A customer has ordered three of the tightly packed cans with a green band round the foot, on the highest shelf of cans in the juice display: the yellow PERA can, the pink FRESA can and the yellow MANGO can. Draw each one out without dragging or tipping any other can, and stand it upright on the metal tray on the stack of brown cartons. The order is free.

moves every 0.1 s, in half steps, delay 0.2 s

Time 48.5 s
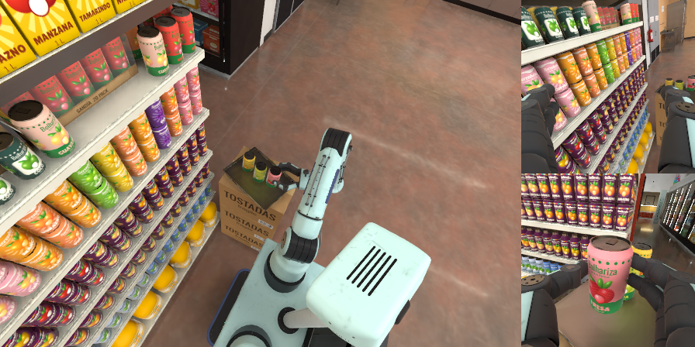C557 R551766419403517518519500598057t500460676i515540678m485540678e589669398 L423652235479514597596520518152t500592677i515409678m485409678e526635178

hold
hold
hold
hold
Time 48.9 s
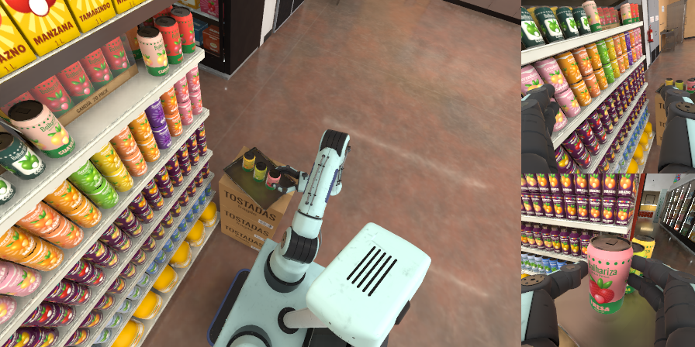C557 R551770418403517519519500598057t500460676i515540678m485540678e590674402 L423652235479514597596520518152t500592677i515409678m485409678e526635178

R499512502
R499524502
R497530500
R498528499
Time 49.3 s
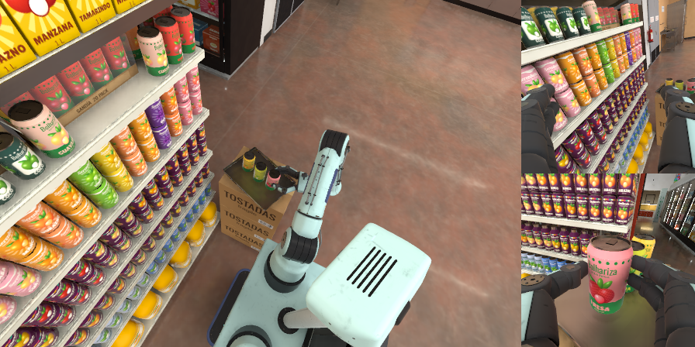C557 R551773419403518519519500598057t500460676i515540678m485540678e590676403 L423652235479514597596520518152t500592677i515409678m485409678e526635178

R500522500
R500518500
hold
R501502498
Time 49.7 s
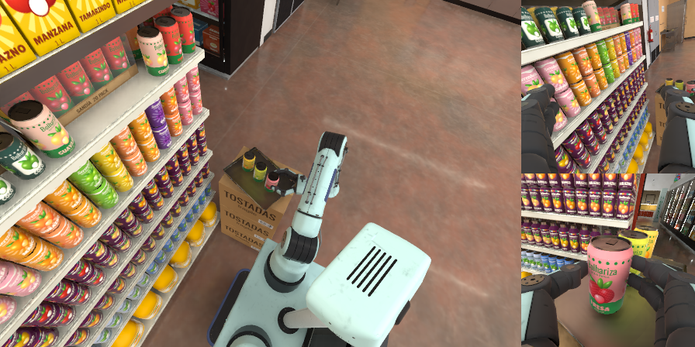C557 R551778419403517519519500598057t500461676i515540678m485540678e591681405 L423652235479514597596520518152t500592677i515409678m485409678e526635178

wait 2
Rt500523494i500481496m500481496
Rt500508499i500493499m500493499
R498500499t500499500i500501500m500501500
hold
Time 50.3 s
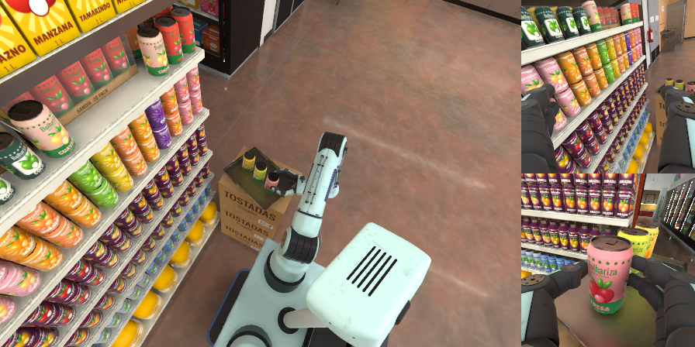C557 R551779419403518519519500598057t500460676i515540678m485540678e591682406 L423652235479514597596520518152t500592677i515409678m485409678e526635178

Ri500501500m500501500
Rt500500499i500501500m500501500
Rt500498500i500503500m500503500
Rt500493500i500507500m500507500
Rt500490500i500508500m500508500
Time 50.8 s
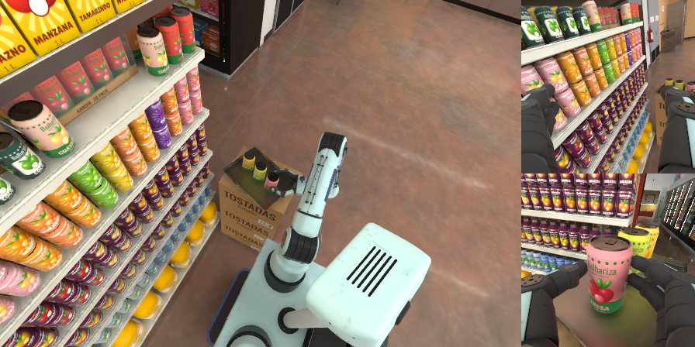C557 R551779418403517519519500598062t500457676i515542678m485542678e591682406 L423652235479514597596520518152t500592677i515409678m485409678e526635178

Rt500493500i500505500
Rt500497500m500503500
hold
hold
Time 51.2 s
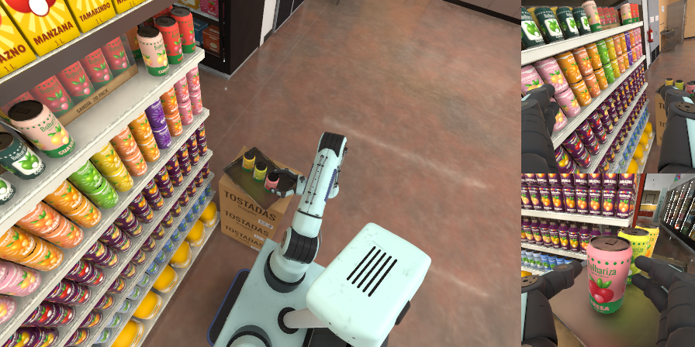C557 R551779418403517519519500598078t500449676i515549678m485549678e591682406 L423652235479514597596520518152t500592677i515409678m485409678e526635178

hold
R506484499
R511466499
R519448495
R525436494e499446466
R529428495e498442460
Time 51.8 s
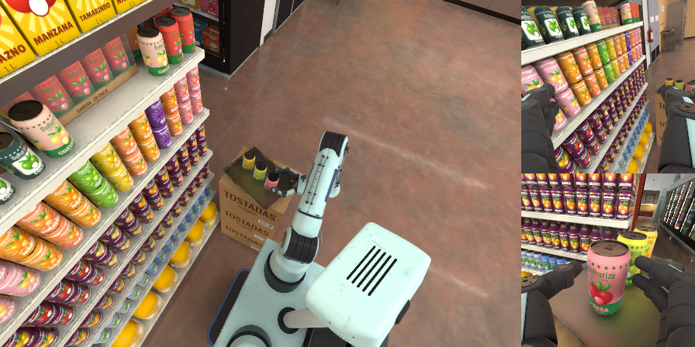C557 R552774418403518519519500598078t500449676i515549678m485549678e592676402 L423652235479514597596520518152t500592677i515409678m485409678e526635178

R532424492e502442456
R537424491
R542426492
R542432492
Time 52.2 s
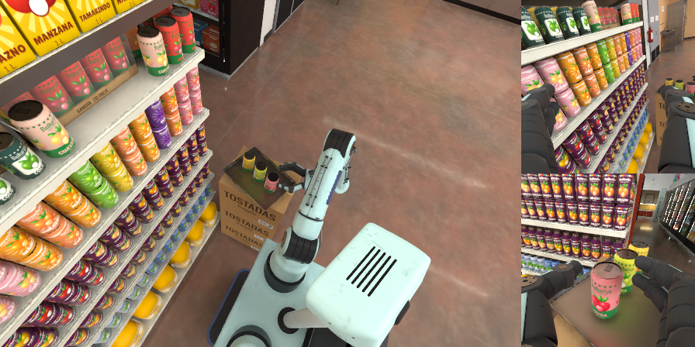C557 R558760417403518519519500598078t500449676i515549678m485549678e592666395 L423652235479514597596520518152t500592677i515409678m485409678e526635178

R540438491
R532454492
R521470496
R508486499
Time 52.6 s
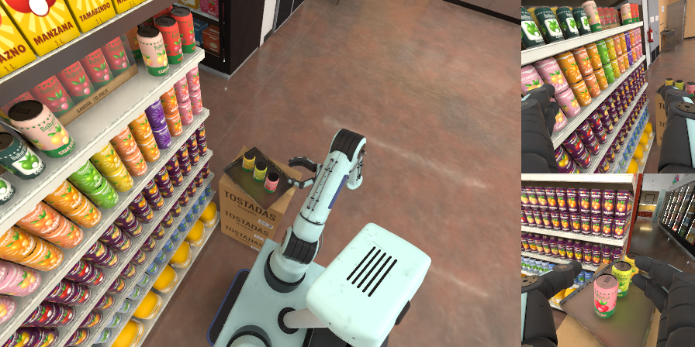C557 R567745415403518519519500598078t500449676i515549678m485549678e593656385 L423652235479514597596520518152t500592677i515409678m485409678e526635178

hold
R500500500
hold
hold
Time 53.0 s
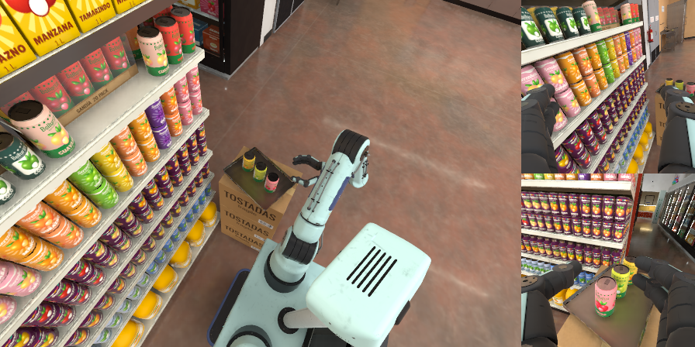C557 R570741415403518519519500598078t500449676i515549678m485549678e594654383 L423652235479514597596520518152t500592677i515409678m485409678e526635178

hold
hold
hold
hold
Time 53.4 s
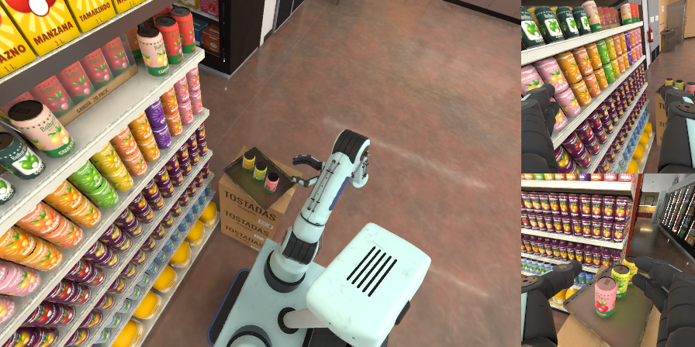C557 R570741415403517519519500598078t500449676i515549678m485549678e594654383 L423652235479514597596520518152t500592677i515409678m485409678e526635178

hold
hold
hold
hold
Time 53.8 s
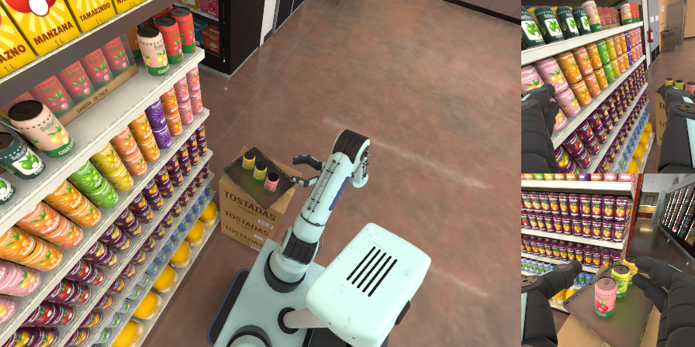C557 R570741415403517519519500598078t500449676i515549678m485549678e594654383 L423652235479514597596520518152t500592677i515409678m485409678e526635178

done
